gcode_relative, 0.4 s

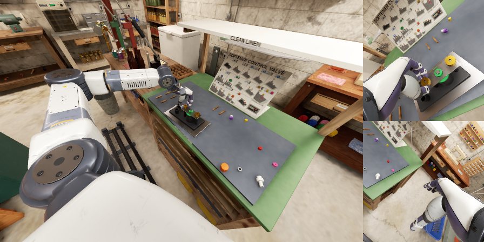R 289 -346 1195, 0 0 -100, 100 0 0, 96, tips 15 -12 123, 21 106 124, 4 106 125, -13 107 122, -28 104 102. L 550 350 961, -1 1 -100, -96 29 1, 17, tips 15 -29 124, 25 -61 125, 6 -61 124, -10 -41 58, -21 -41 53. Base. Head 37 47. Camera 114 48 1403, 54 41 -73, 60 -80 0

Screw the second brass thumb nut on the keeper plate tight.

T2 G91 G1 X-0.2 Y-0.8 Z0.0 A-0.3 B-0.3 C-33.4 S2.1
T2 M100 (ring) -0.9 -0.9 -1.0
T2 M100 (little) -0.1 -0.4 -1.0
